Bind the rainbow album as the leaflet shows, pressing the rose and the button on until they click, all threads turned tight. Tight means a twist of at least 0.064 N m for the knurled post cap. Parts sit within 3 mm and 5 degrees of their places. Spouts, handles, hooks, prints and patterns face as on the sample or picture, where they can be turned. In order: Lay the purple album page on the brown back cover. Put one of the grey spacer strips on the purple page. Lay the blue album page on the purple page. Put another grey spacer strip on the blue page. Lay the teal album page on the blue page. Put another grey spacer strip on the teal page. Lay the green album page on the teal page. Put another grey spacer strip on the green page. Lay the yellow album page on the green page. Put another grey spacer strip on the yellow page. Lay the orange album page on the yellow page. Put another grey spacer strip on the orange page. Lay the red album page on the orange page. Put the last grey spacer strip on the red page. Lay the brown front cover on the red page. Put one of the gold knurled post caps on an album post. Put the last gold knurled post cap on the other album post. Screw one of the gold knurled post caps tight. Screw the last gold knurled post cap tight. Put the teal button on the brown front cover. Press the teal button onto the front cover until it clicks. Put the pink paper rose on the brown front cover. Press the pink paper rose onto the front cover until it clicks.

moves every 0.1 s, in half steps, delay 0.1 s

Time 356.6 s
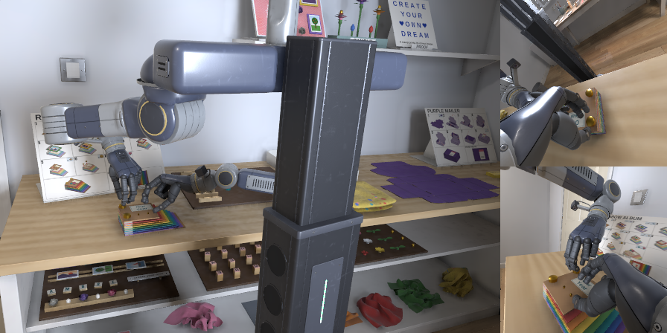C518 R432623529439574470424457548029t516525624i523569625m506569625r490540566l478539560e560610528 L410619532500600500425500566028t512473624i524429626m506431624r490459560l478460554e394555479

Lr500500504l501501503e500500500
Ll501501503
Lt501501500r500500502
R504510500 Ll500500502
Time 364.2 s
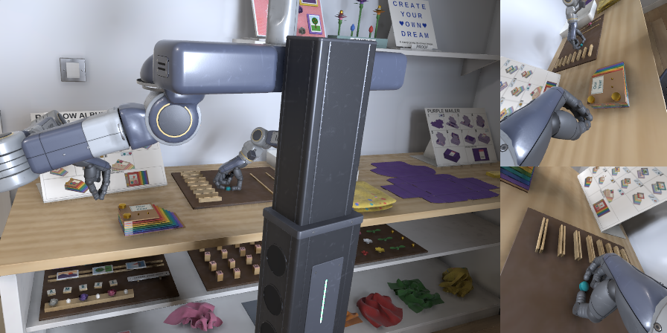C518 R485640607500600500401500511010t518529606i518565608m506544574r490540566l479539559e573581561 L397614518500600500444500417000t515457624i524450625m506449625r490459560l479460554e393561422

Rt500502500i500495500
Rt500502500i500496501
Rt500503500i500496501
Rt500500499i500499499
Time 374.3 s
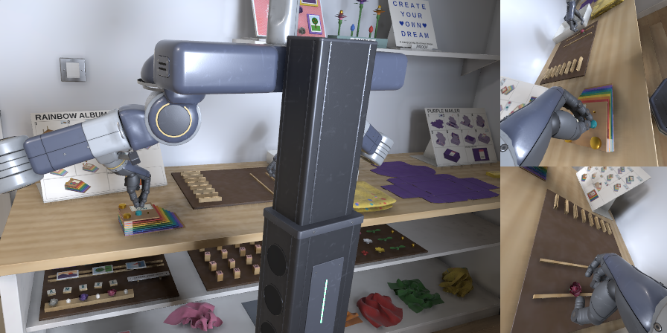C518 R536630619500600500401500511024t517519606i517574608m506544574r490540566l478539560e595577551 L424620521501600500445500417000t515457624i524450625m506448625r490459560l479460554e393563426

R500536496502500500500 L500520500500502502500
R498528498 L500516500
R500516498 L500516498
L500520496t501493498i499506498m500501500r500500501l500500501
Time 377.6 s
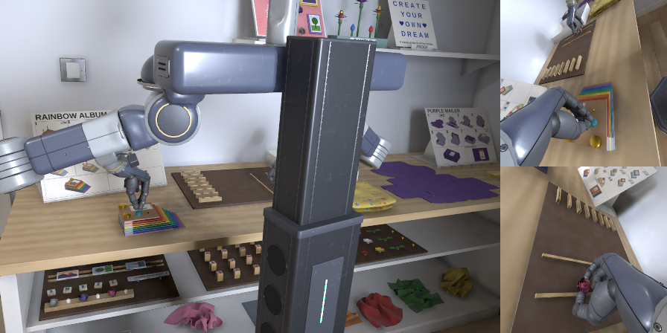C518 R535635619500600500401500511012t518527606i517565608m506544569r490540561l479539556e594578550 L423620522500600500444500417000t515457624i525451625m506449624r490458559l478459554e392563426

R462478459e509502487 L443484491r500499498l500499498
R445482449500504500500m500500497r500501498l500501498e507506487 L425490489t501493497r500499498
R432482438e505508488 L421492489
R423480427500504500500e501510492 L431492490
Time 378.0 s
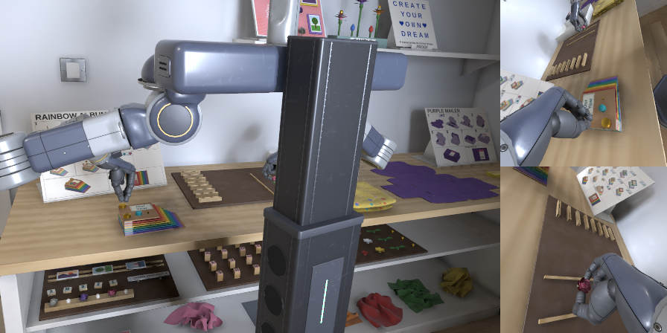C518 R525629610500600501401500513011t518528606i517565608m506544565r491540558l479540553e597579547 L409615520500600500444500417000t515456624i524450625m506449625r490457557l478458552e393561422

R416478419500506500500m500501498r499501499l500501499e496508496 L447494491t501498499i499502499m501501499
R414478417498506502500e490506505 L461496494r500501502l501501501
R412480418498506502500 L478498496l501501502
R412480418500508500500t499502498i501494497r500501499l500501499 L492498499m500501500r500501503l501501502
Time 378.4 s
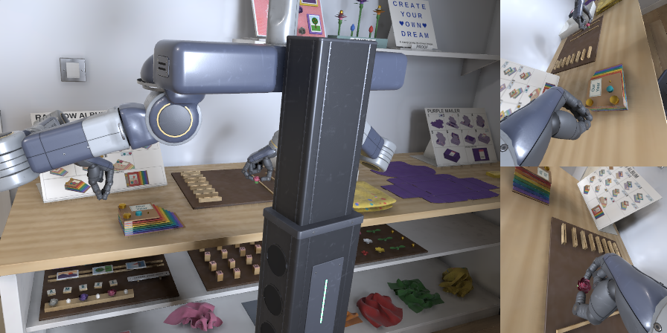C518 R506624592500600500402500517012t518528607i517565608m506545562r490541557l478541552e595580548 L398614518500600500444500417000t515457624i524449625m507449624r490458557l478459552e393560422

R410482418500510500500 Ll500501502
R410488418500512500500
R410492418500512500500
R410492418500512502500e423520531
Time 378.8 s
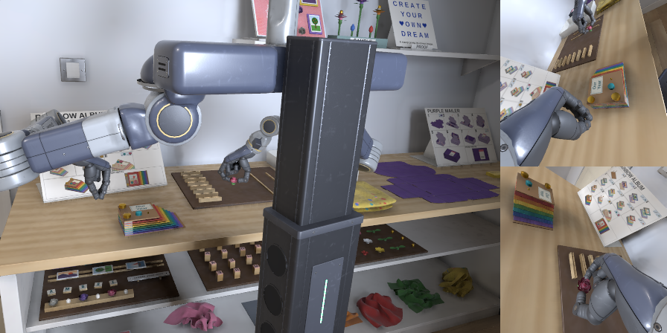C518 R485621574500600501403500525012t518528606i518564608m506545562r490542556l478542551e584584554 L397614518500600500444500417000t515457624i524449625m507449625r490458560l478460554e393560423

R410492420500510502500e413518532
R410494418498508500500e400518527
R410492418498506500500e392514522
R412492418500506502500e389506516
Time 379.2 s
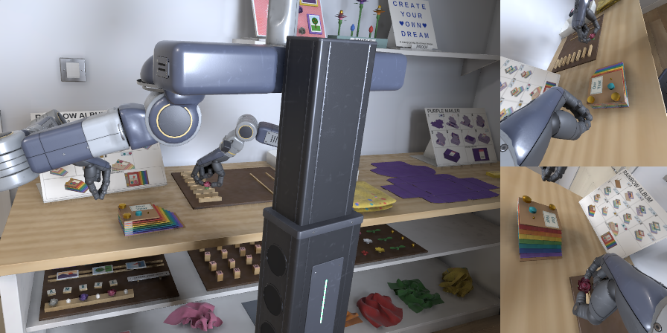C518 R465619556500600500405500531012t518528606i518564608m506545562r490542556l478542551e562588560 L397614518500600500444500417000t515457624i524449625m507449625r490458560l478460554e393560423

R414492417500506502500
R414490417
R418492421500504500500 Lt500497499
R427492430e396484487
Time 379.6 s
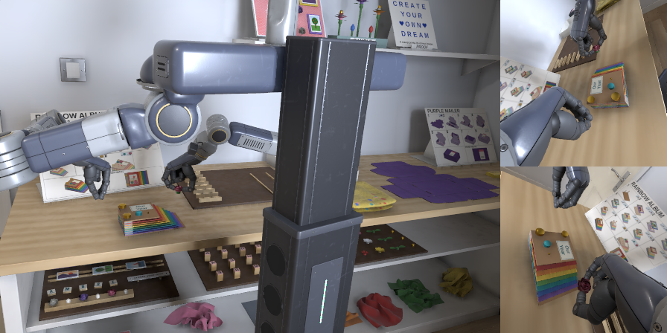C518 R445617538500600500406500535012t518528606i518564608m506545562r490542556l478542551e536587560 L397614518500600500444500417000t515457624i524449625m507449625r490458560l478460554e393560423

R440496441500502502500e416482486
R453504452
R469514467
R484524483
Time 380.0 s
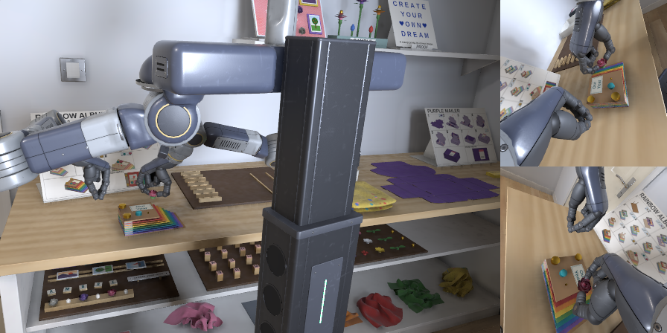C518 R432618526500600500407500536012t518528606i518564608m506545562r490542556l478542551e522585557 L397614518500600500444500417000t515457624i524449625m507449625r490458560l478460554e393560423

R495524492
hold
R504502500500502500500
hold
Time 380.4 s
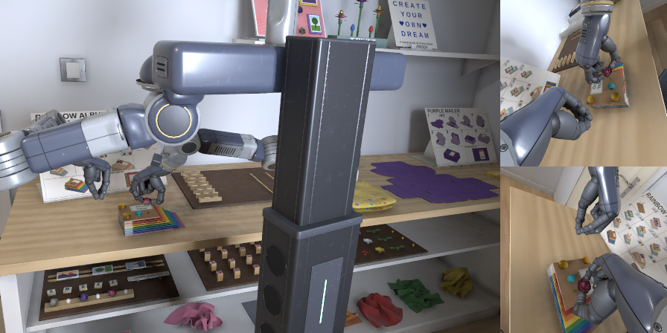C518 R430621525500600500407500536012t518528606i518564608m506545562r490542556l478542551e521586555 L397614518500600500444500417000t515457624i524449625m507449625r490458560l478460554e393560423

R502498500
hold
hold
R506498499 L504498500
hold
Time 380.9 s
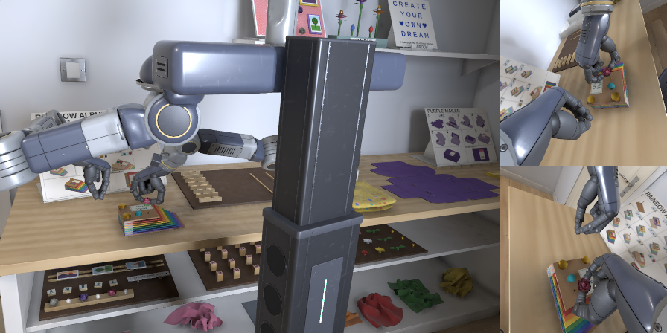C518 R430621525500600500407500537012t518528606i518564608m506545562r490542556l478542551e522586555 L397614518500600500444500417000t515457624i524449625m507449625r490458560l478460554e393560423

hold
hold
R502506500497498494500
R502514502493498491500t498502499r500501500
R502516502491500489500
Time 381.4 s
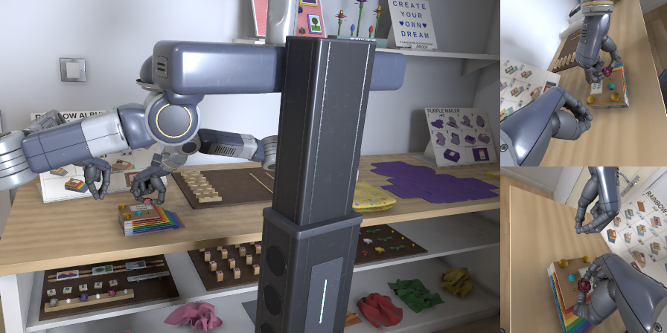C518 R431622525503600498407503536012t518528606i518564608m506545562r490542556l478542551e521586555 L397614518500600500444500417000t515457624i524449625m507449625r490458560l478460554e393560423

R502514500491500491500
R502506500493498495500
hold
hold
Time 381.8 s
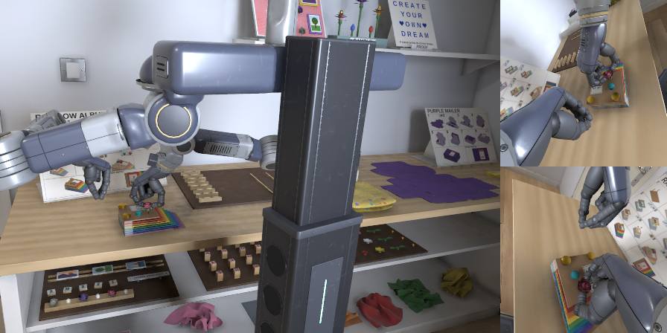C518 R431625525509599493407511535012t516528606i518564608m506545562r490543556l478542551e520586555 L397614518500600500444500417000t515457624i524449625m507449625r490458560l478460554e393560423

hold
R502502498498502498500
R502506498494502497500
R502508500494502497500
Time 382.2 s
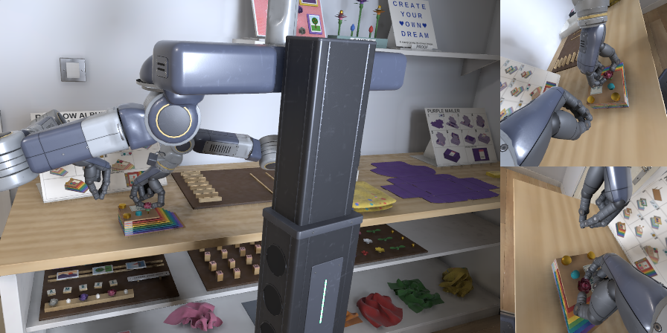C518 R431626525510599491407513536012t516528606i518564608m506545562r490543556l478542551e520586555 L397614518500600500444500417000t515457624i524449625m507449625r490458560l478460554e393560423

R502506500
R502506500 L504498500
hold
R502502500
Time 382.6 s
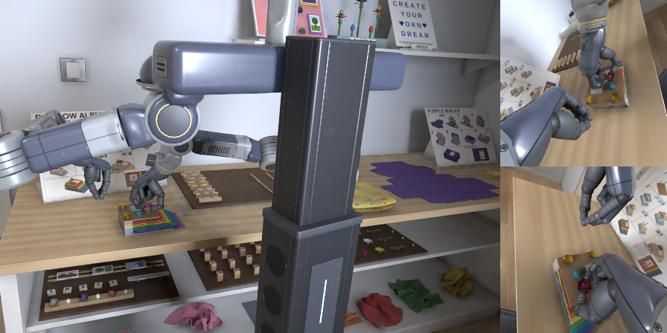C518 R431627525511599489408514536012t516528606i518564608m506545562r490543556l478542551e520587554 L398614518500600500444500417000t515457624i524449625m507449625r490458560l478460554e393560423

hold
hold
hold
Rt500501499i500497499
R504496500t500501500i500499500
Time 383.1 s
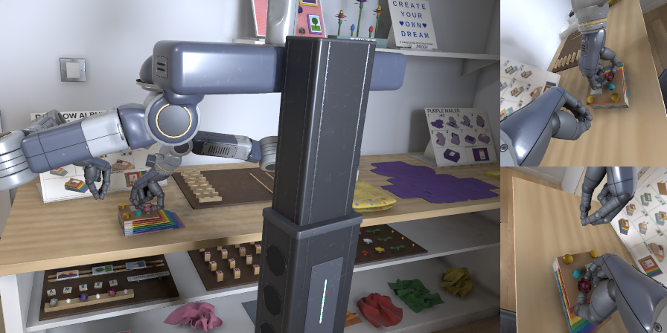C518 R431627525511599489408514536012t516528607i518565608m506545562r490543556l478542551e520587554 L398614518500600500444500417000t515457624i524449625m507449625r490458560l478460554e393560423

Rt500498500i500501500
R502494500t500497500i500502500e497492506 L506500497
R502476500t499496500i499503500e493484509 L517502486
R504456500t499492501i499509499m500499503r500499502l500499501e489480509 L532506473
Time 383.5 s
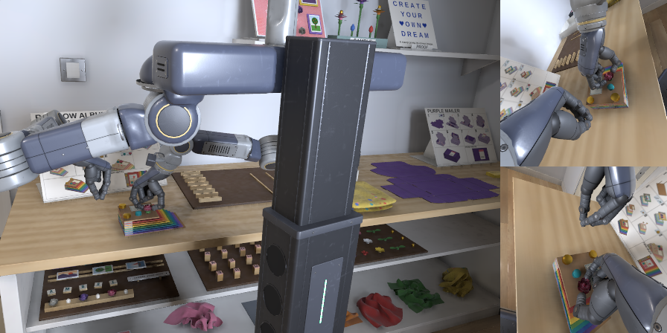C518 R431625525511599489408514536016t516525607i517567608m506545562r490543556l478542551e520585555 L399614517500600500444500417000t515457624i524449625m507449625r490458560l478460554e393560421

R508446501t500494500i499507500m500499507r500498504l501498505 L551510465
R517444508t500497499m500498507r500499503l500499503 L567514466
R543452526t501500499i500501500m500499507r500499506l501499505 L575512483
R568462544m500500505r500499505l500499504 L579508507e497500508
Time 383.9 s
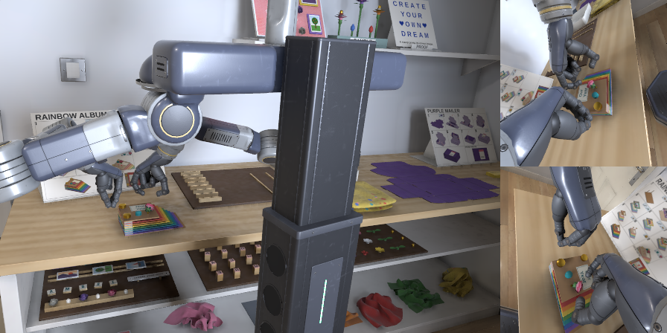C518 R435614528511599490408514536024t516519606i516574608m506543570r490541561l478540555e522582559 L412617511500600500444500417000t515457624i524449625m507449625r490458560l478460554e397563414

R591474550m500501504r500499505e583508527 L577498531e481494536
R601486549r500500502l500499502e596514519 L570486546e473494555
R596494535r500500502e591518508 L555478547e475494559
R582498523l501500501 L540476539e481494552
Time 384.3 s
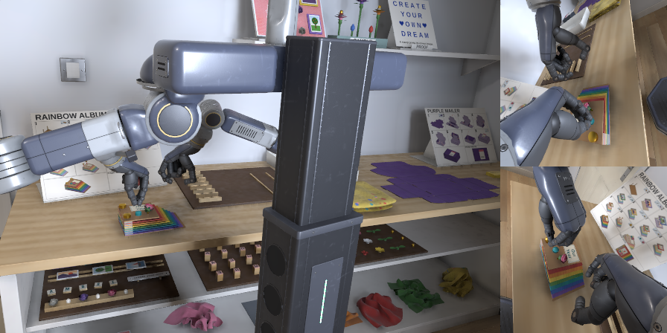C518 R453610537510599489408513536024t517519606i516574608m506544574r490540565l478539559e537584563 L426616518500600500444500417000t515457624i524449625m507449625r490458560l478460554e394562421

R561500512 L524486526e488494539
R543500506 L516498517
R524502500 L507512509
R508500499 L502520502
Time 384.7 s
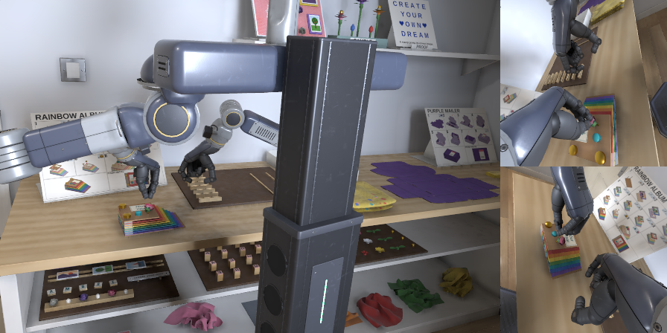C518 R466610540511599489408514536024t517519606i516574608m506544574r490540566l479539559e552588561 L430614524500600500444500417000t515457624i524449625m507449625r490458560l478460554e391561430

L502514500
hold
L502500498
hold
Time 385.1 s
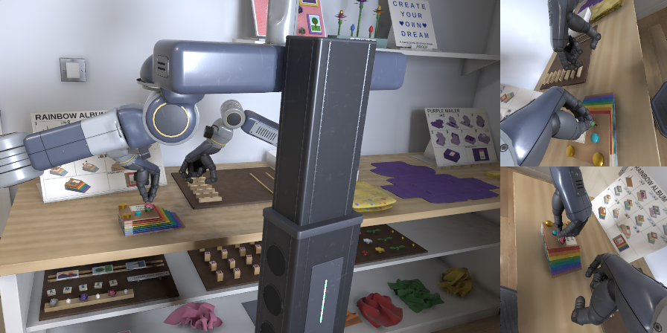C518 R465610540511599489408514536024t517519606i516574608m506544574r490540566l479539559e551588561 L430616524500600500444500417000t515457624i524449625m507449625r490458560l478460554e391562430

hold
hold
R502500498
R502502498
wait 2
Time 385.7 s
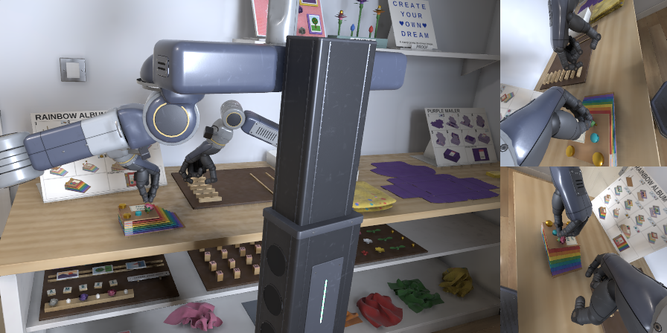C518 R465610540511599489408514536024t517519606i516574608m506544574r490540566l479539559e551588561 L430616524500600500444500417000t515457624i524449625m507449625r490458560l478460554e391562430

hold
R483502493494498505500 L480502496500498500500
R461508488487496511500 L455506490500496500500
R438514480477492516500 L428512482500492500500
R419518473474490520500 L406520481500490500500e511504467
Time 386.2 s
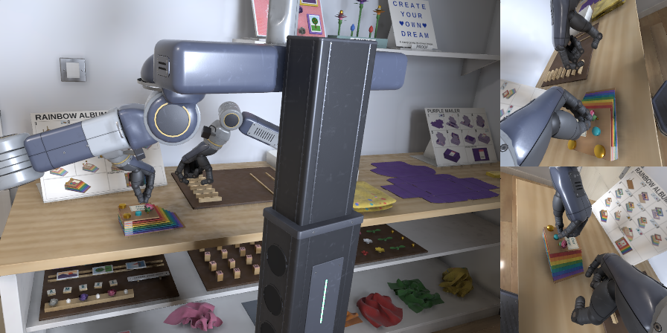C518 R459612538506598482406512533024t517519606i516574608m506544574r490540566l479539559e549591559 L423617523500600500446500416000t515457624i524449625m507449625r490458560l478460554e393563425

R411518470472492521500 L394530478500490500500e512508475
R411516470474492518500 L394536478500490500500e512516483
R423514473479494516500 L408536480500492500500e509518493
R442512479483496514500 L426532483500494502500e506516499
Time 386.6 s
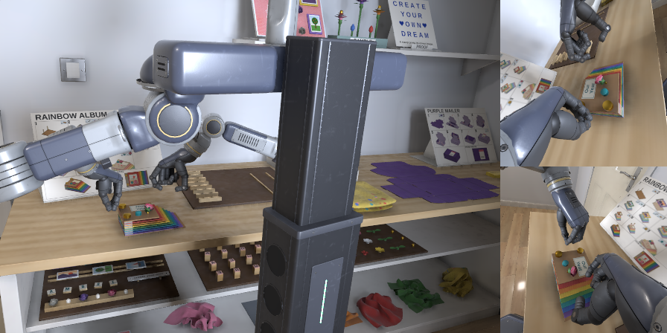C518 R441615532496594465403505525024t517519606i516574608m506544574r490540566l479539559e542593556 L402623519501600500452500412000t515457624i524449625m507449625r490458560l478460554e395565421

R461510486489498511500 L447524487500494502500e504512504
R477512490495500507500 L465516491
R491522495496500504500 L484508495
R498526498
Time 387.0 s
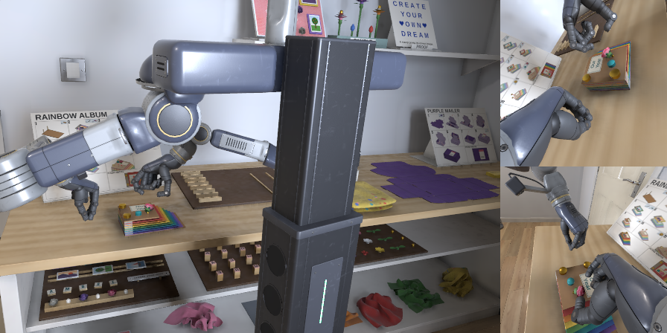C518 R430618528490589456403500523024t517519606i516574608m506544574r490540566l479539559e537594553 L388630516501600500455500411000t515457624i524449625m507449625r490458560l478460554e396568421

R502518500
hold
hold
hold
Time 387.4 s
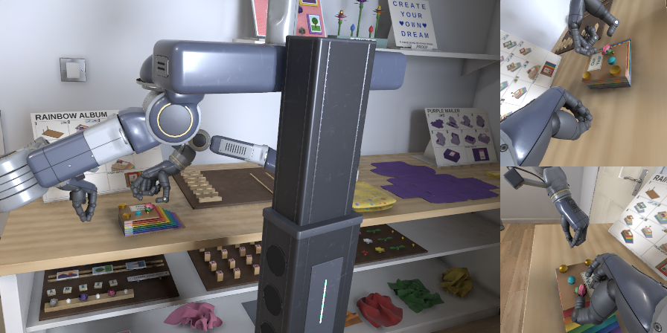C518 R430622528490589456403500523024t517519606i516574608m506544574r490540566l479539559e537595552 L388630516500600500455500411000t515457624i524449625m507449625r490458560l478460554e396568421

hold
R502514500
R502528500500498500500
R502530500
R502522498
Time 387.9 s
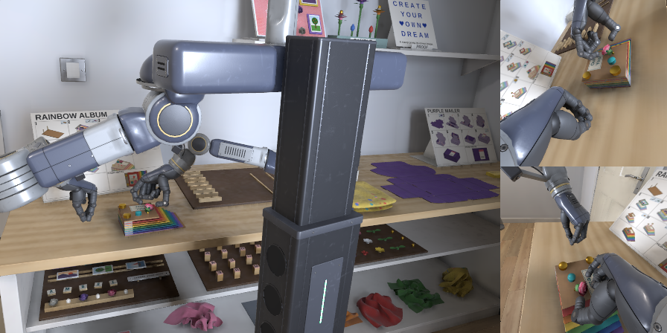C518 R430627528490589455402500522024t517519606i516574608m506544574r490540566l479539559e538597551 L388630516500600500455500411000t515457624i524449625m507449625r490458560l478460554e396568421

R502512498
hold
R504500500
hold
hold
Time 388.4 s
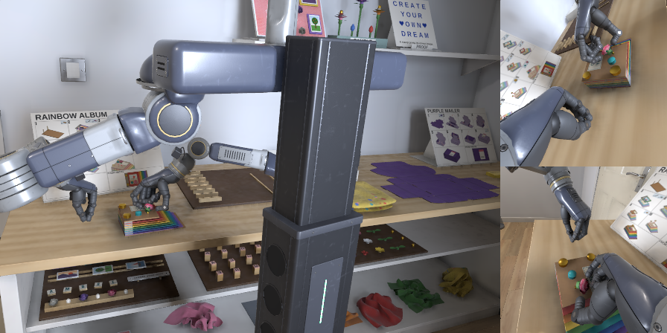C518 R430628528490589456402500522024t517519606i516574608m506544574r490540566l479539559e538597550 L388630516500600500455500411000t515457624i524449625m507449625r490458560l478460554e396568421

hold
Rt500504500i500495500
hold
Ri500495500
Ri500495500
Rt501503500i501495500
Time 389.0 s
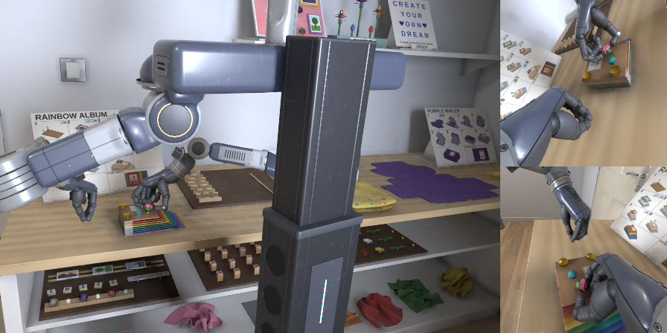C518 R430628528490589456402500522018t517523606i517569608m506544574r490540566l479539559e538597550 L388630516500600500455500411000t515457624i524449625m507449625r490458560l478460554e396568421

Ri501495500
Rt501503500i501495500
Rt500500499i500499499
Rt499503499i500497498m500500498r500500498l500500498
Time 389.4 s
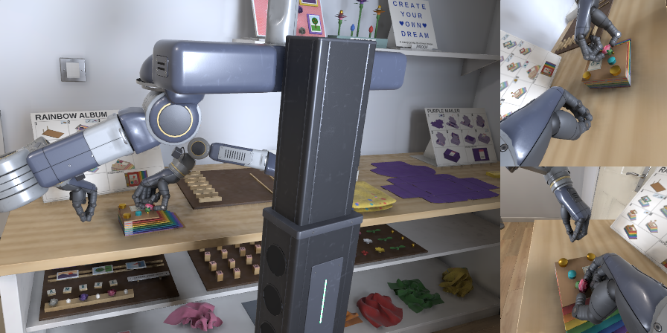C518 R430628528490589456402500522014t517525607i518565608m506544574r490540566l479539559e538597550 L388630516500600500455500411000t515457624i524449625m507449625r490458560l478460554e396568421

Rm500500497r500500497
Rt500505499i501495499m500500497l501500497
Ri501494498m500500497r500500497
Rm500500497r500500497l501501498
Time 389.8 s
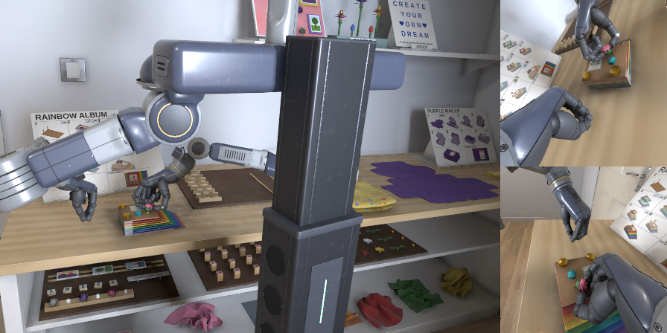C518 R430628528490589456402500522013t517526607i518565608m506544571r490540563l479539557e538597550 L388630516500600500455500411000t515457624i524449625m507449625r490458560l478460554e396568421

Rm500500497r500500497l500500498
R502490500m500500497r500500497l500500498e497492510
R502476500502500500500
R502470498508500497500m500500497r500501497l500501498
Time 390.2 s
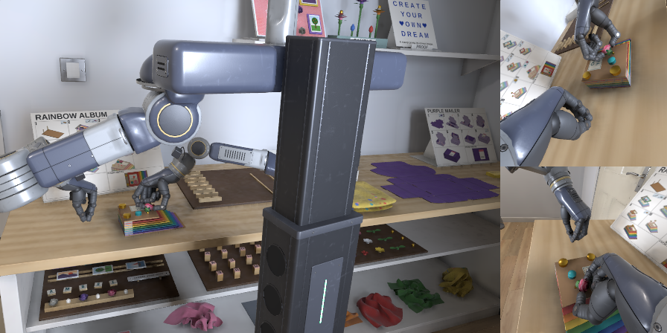C518 R430627528490589456402500522012t517527607i518564608m506544567r491540560l479539554e538596552 L388630516500600500455500411000t515457624i524449625m507449625r490458560l478460554e396568421

R502476496516502497500
R503486494528502493500m500500497l500501498
R503494494539500490500m500501498r499501498
R503496492547502488500
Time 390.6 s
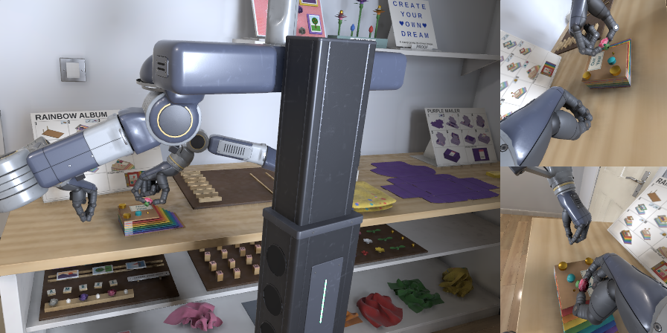C518 R430623528494596471403501523012t517527607i518564608m506544564r491541558l479541552e533592555 L388630516500600500455500411000t515457624i524449625m507449625r490458560l478460554e396568421

R501496490551502487500
R501496490553502487500r500502499l500501499
R501498490553502487500e429462496
R501498490553502487500e427462489
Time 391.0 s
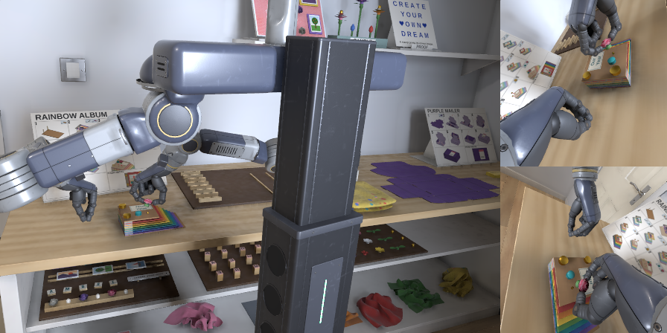C518 R430623527503600505403501524013t517527607i518564608m506545563r490542556l478541551e523587555 L388630516500600500455500411000t515457624i524449625m507449625r490458560l478460554e396568421

R503500492553504487500e428466479
R503500492549504487500
R503500492545502488500
R503500494537500491500
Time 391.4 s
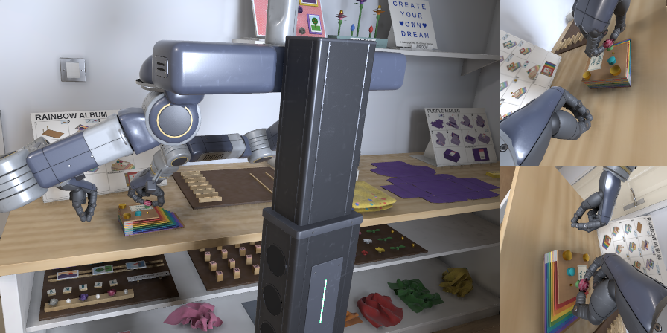C518 R431623527513590543404501527013t517527607i518564608m506545563r490543556l478542551e508580551 L388630516500600500455500411000t515457624i524449625m507449625r490458560l478460554e396568421

R502500496528500493500
R502500498516500497500
R502500498506500497500
hold
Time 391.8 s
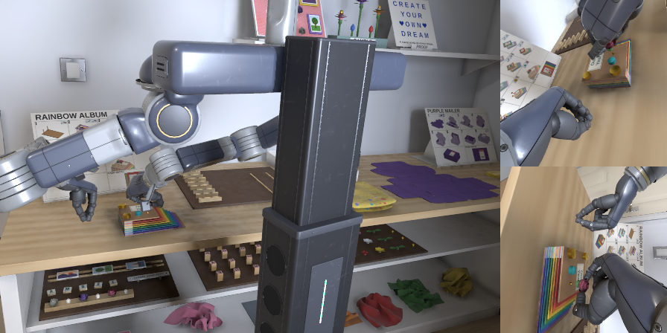C518 R431622527518577561404500528013t517527607i518564608m506545563r490543556l478542551e500578546 L388630516500600500455500411000t515457624i524449625m507449625r490458560l478460554e396568421

R504498500500500500500
hold
hold
R502506500497500492500
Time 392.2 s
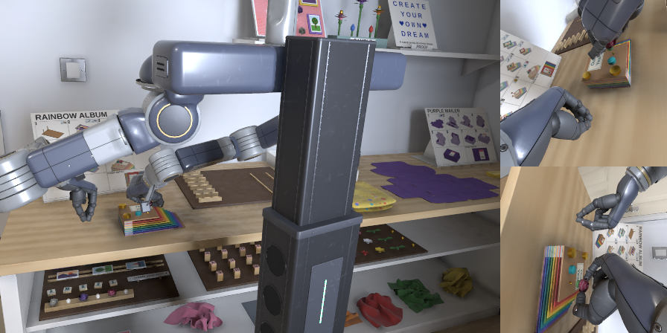C518 R431622527518577561404500528013t517527607i518564608m506545563r490543556l478542551e500578546 L388630516500600500455500411000t515457624i524449625m507449625r490458560l478460554e396568421

R502510500495500484500
R500510500495500484500
R502508500495500486500
R504504500497500492500t500504497i501495499
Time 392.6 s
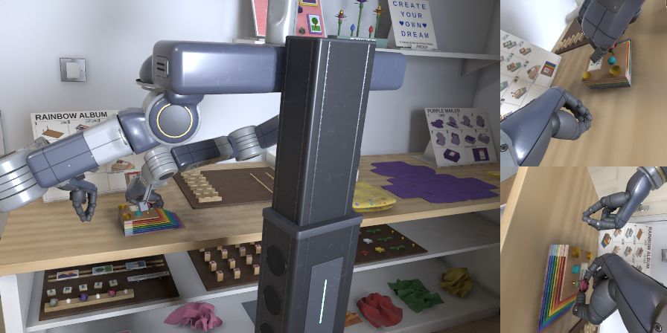C518 R431624527526577559405511528013t517527607i518564608m506545563r490543556l478542551e499577544 L388630516500600500455500411000t515457624i524449625m507449625r490458560l478460554e396568421

Li500502499
R502498498500500500500
hold
hold
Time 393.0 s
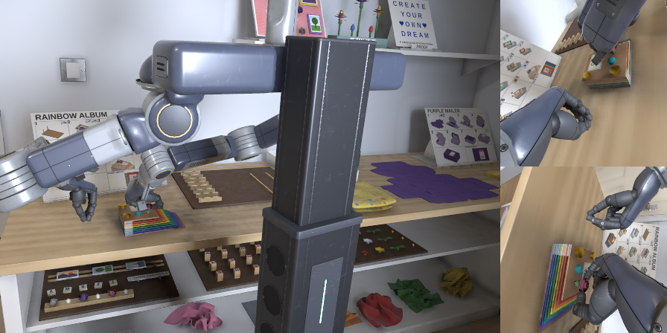C518 R431625526528576558405514528012t518528606i518565609m506545563r490543556l478542551e498577544 L388630516500600500455500411000t515457624i524449625m507449625r490458560l478460554e396568421

hold
R500500500
R500502500 Li499502500
R502504500
R504506500
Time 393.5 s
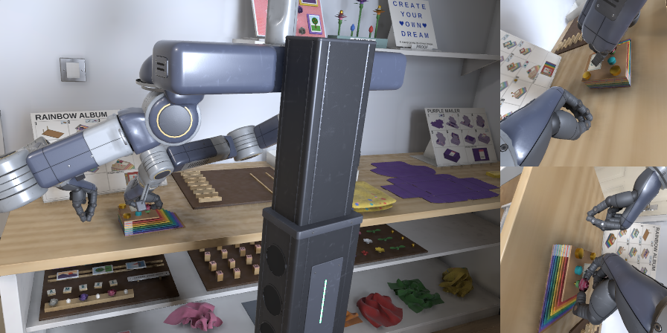C518 R431625526528576558405514528012t518528606i518565609m506545563r490543556l478542551e498577544 L388630516500600500455500411000t515457624i524449626m507449625r490458560l478460554e396568421

R504504500
R502502500
hold
hold
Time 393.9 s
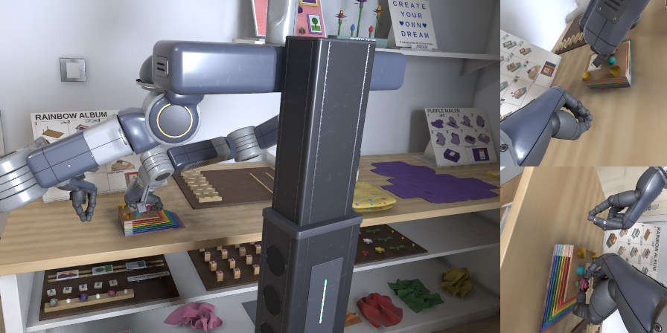C518 R431626526528576558405514528012t518528606i518565609m506545563r490543556l478542551e499578544 L388630516500600500455500411000t515457624i524449626m507449625r490458560l478460554e396568421

Rt499502499i500495498
Rt500501500i500498500
Rt500499500i500501500
Rt500498500i500502500
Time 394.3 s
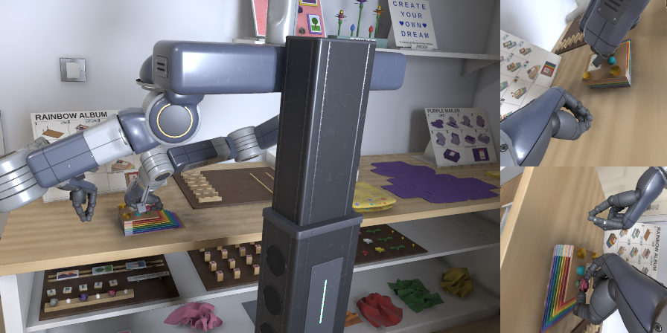C518 R431626526528577558405514528012t517527607i517565609m506545563r490543556l478542551e499578544 L388630516500600500455500411000t515457624i524449626m507449625r490458560l478460554e396568421

Rt500496500i500503499
Rt500495501i500504500
Rt499494500i499506500m500499505r500498504l500498504
Rt499497499i499504499m500498507r500499504l500499503
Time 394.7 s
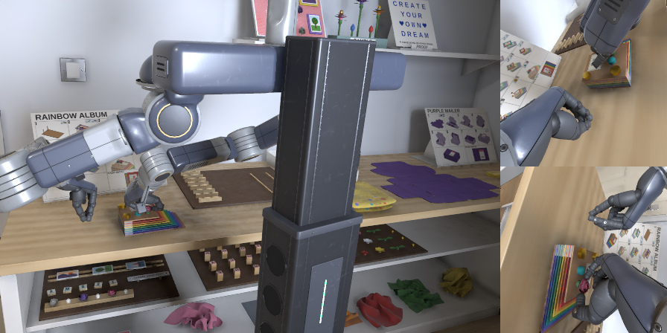C518 R431626526528577558405514528020t517522607i517570609m506545563r490543556l478542551e499578544 L388630516500600500455500411000t515457624i524449626m507449625r490458560l478460554e396568421

Rm500498508r500498507l501498506
Rm500500506r500500504
Rt500501500m500501504r500500503l500500503
Rr500500502l500500502
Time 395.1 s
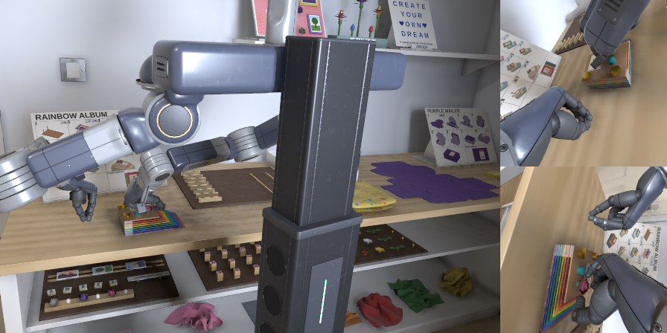C518 R431626526528576558405514528022t516520606i517573607m506543572r490541563l479539557e499578544 L388630516500600500455500411000t515457624i524449626m507449625r490458560l478460554e396568421

Rr500500502l500500502 L502494500
L504478500
R502492500r500499501 L506462499
R504474500r500499501 L506452499
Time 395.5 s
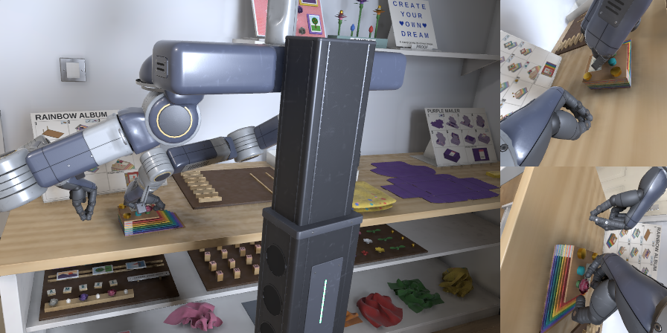C518 R431626526528576558405514528022t516521606i517573607m506544574r490541565l478539559e498578544 L389627516500600500455500411000t515457624i524449626m507449625r490458560l478460554e396567420

R504458500 L506452499e490472499
R504456500r500500501 L508464501
R508464503e497480512 L514478503
R519478512494500503500 L535486507500502500500
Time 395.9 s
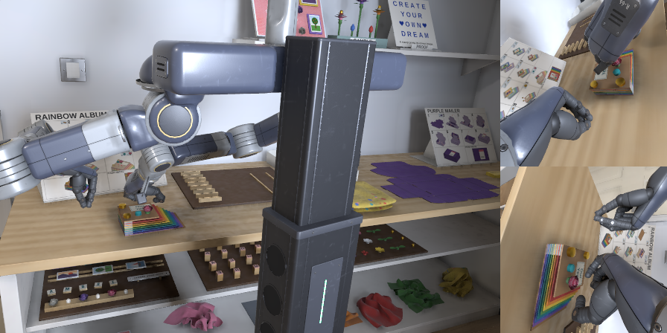C518 R431618527528577558405514528022t516521606i517573607m506544574r490540566l478539559e498574546 L390618516500600500455500411000t515457624i524449626m507449625r490458560l478460554e394562420

R534494523491502507500 L557486511500506500500
R558504539485502511500 L582486515500508500500
R575506551479502514500 L598484519500508500500e491490515
R588504560477502516500e630532562 L604482521500508500500e486484523
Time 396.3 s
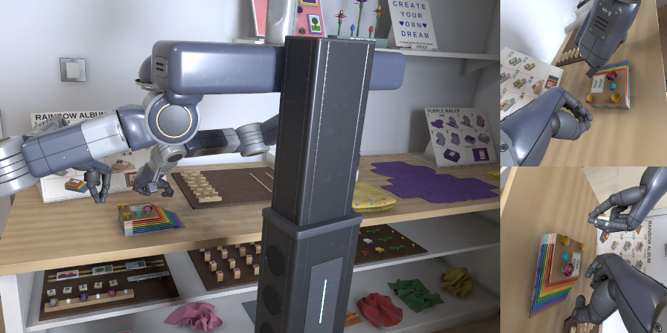C518 R440617533523583550404510527022t516521606i517573607m506544574r490540566l478539559e514579556 L404616519500600500451500413000t515457624i524449626m507449625r490458560l478460554e393561421

R594506562478502518500e649530551 L600482519500508500500e485486530
R585506554479502516500e645524531 L588484516500508500500
R570502546481502512500 L571488512500506500500
R551502533487502507500 L551498507500504500500
